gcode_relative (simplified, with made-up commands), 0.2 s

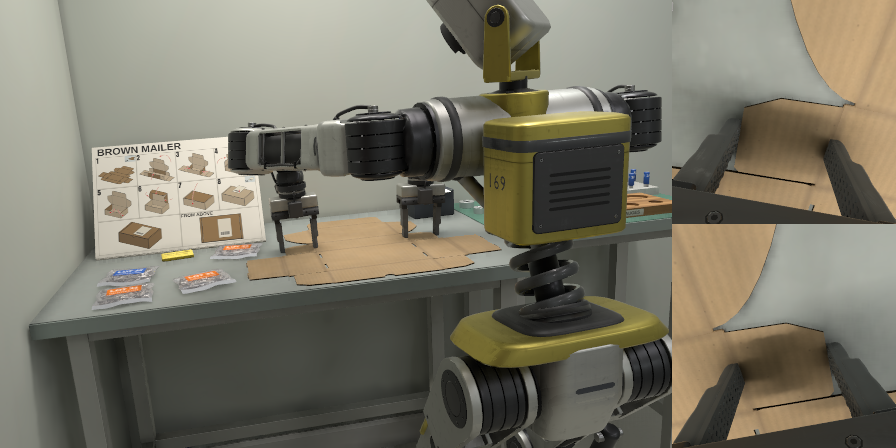R 542 -43 14, 0 4 -100, -8 -100 -4, 69. L 564 263 14, 0 -4 -100, -7 -100 4, 69. Base. Camera -792 493 386, 95 -23 -23, -25 -97 -7

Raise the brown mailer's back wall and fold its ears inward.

T1 G91 G1 X-5.4 Y-9.2 Z0.0 A-0.7 B0.1 C0.8 S68.0
T2 G91 G1 X-9.1 Y-10.4 Z0.8 A0.6 B-0.2 C0.7 S68.0
